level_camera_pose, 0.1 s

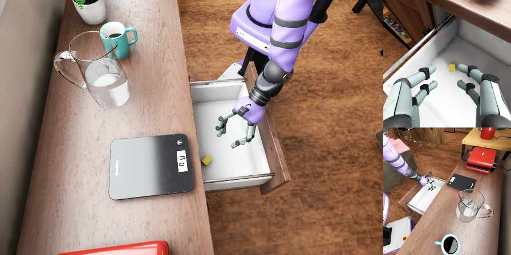R 152 674 307, -43 78 -45, -72 0 69, 41, tips 19 -29 146, 18 28 147, -18 28 146, -18 -28 146. Camera 1401, 4 89 45, 100 -4 0
R538669327457578455428500569041t500500500i500500500m500500500r500500500

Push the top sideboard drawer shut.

R546659330455577456431500572041i500500499
